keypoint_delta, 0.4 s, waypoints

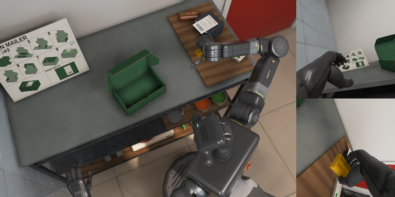R 239 1179 787, 40 88 24, -52 0 85, 49, tips 15 14 124, 21 78 125, 4 78 125, -12 72 121, -28 74 109. L -316 1201 225, -8 49 87, 42 81 -42, 60, tips 15 -10 125, 21 -84 125, 4 -84 125, -12 -85 121, -28 -87 109. Base. Camera 2191, -4 91 41, 100 4 0

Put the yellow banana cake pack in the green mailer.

R470499442473500566452500506t501510499i500493499m500494499r500500500l500500500 L500500500498496501502504498t500500500i500500500m500500500r500500500l500500500 B500500500
